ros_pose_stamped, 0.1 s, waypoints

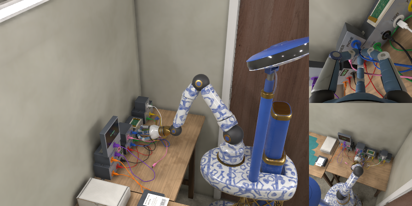R 627 -76 946, 94 -11 -31, -31 1 -95, 8, tips 0 -13 145, 10 6 145, -10 6 145. Base. Camera 140 1453 2189, 20 -82 -54, -98 -21 -4
pose: {position: {x: 0.6273, y: -0.0764, z: 0.9457}, orientation: {x: -0.544, y: 0.598, z: -0.445, w: 0.385}}
gripper: {position: 0.0078}
thumb: {thumb_x: 0.0000, thumb_y: -0.0128, thumb_z: 0.1452}
index: {index_x: 0.0099, index_y: 0.0055, index_z: 0.1446}
middle: {middle_x: -0.0100, middle_y: 0.0061, middle_z: 0.1446}
base: {forward: 0.0000, left: 0.0000, turn_left: 0.000}

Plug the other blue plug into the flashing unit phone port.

pose: {position: {x: 0.6270, y: -0.0760, z: 0.9459}, orientation: {x: -0.546, y: 0.599, z: -0.443, w: 0.383}}
gripper: {position: 0.0000}
thumb: {thumb_x: 0.0000, thumb_y: -0.0118, thumb_z: 0.1462}
index: {index_x: 0.0099, index_y: 0.0055, index_z: 0.1467}
middle: {middle_x: -0.0100, middle_y: 0.0061, middle_z: 0.1466}
base: {forward: 0.0001, left: 0.0000, turn_left: 0.000}
